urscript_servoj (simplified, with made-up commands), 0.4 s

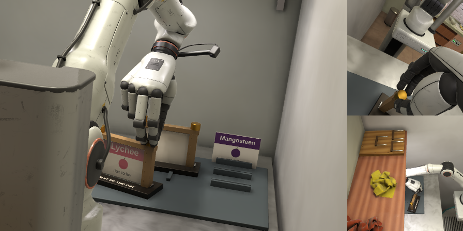R joints 6 39 72 -50 139 133, 563 -63 149, -5 -1 -100, -98 21 4, 17, tips 22 47 177, 33 86 177, 9 84 178, -14 60 79, -31 60 73. Torso joints 555. Base. Camera -702 -246 563, 96 11 -27, 14 -98 12
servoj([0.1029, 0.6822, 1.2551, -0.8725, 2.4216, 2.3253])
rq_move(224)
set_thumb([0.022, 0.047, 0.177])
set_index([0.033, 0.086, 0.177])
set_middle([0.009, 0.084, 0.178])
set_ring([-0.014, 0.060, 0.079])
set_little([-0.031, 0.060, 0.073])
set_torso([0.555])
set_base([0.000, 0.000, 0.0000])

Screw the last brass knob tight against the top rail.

servoj([0.2160, 0.6504, 1.3053, -0.5293, 2.2735, 2.7602])
set_thumb([0.022, 0.046, 0.177])
set_index([0.033, 0.087, 0.177])
set_middle([0.009, 0.085, 0.178])
set_ring([-0.015, 0.061, 0.079])
set_little([-0.031, 0.059, 0.073])
set_base([0.000, 0.000, -0.0001])
